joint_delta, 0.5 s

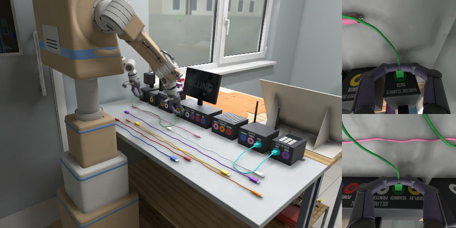R joints 46 -1 -59 44 -40 -54 2, 478 -91 834, 31 -1 -95, 3 100 0, 2, tips 0 -10 130, 0 8 131. L joints 26 15 -14 63 -37 -66 -46, 476 308 833, 28 5 -96, 2 100 5, 1, tips 0 10 129, 0 -8 130. Torso joints 645. Base. Camera -464 -1119 1373, 61 71 -36, 76 -65 2

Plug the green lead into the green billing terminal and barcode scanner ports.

R479523503566486468532498t500504498i500494497 L474504515546482488514499t500497499i500506498 B501500500
